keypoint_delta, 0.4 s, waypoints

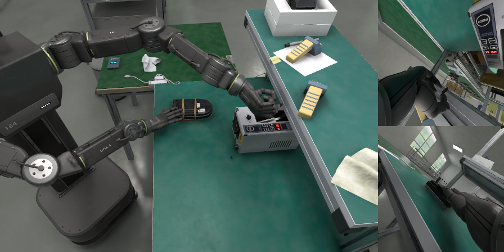R -105 792 662, 38 88 29, 70 -48 53, 26, tips 47 87 63, 22 121 79, 4 130 85, -15 122 82, -34 102 73. L 251 498 498, 100 2 7, -6 -46 89, 6, tips 15 -26 90, 15 -53 92, 5 -36 62, -8 -34 56, -18 -33 50. Camera 785, -1 77 64, 100 2 0

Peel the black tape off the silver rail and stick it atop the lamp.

R501502500501498503495502498t500500500i500499501m500499501r500500500l500501498 L500501501500501495500498504t500500499i500500500m500500500r500500500l500501500
